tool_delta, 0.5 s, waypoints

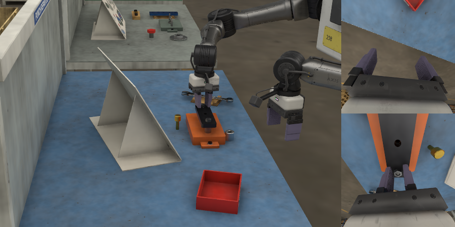R 129 700 1740, 0 100 0, -96 0 -27, 25. L 316 596 1310, 0 100 0, -29 0 96, 94. Base. Camera 787, 1 39 92, 100 -2 0

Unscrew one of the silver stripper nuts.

R500500500499501634500 L500500500 B500500500
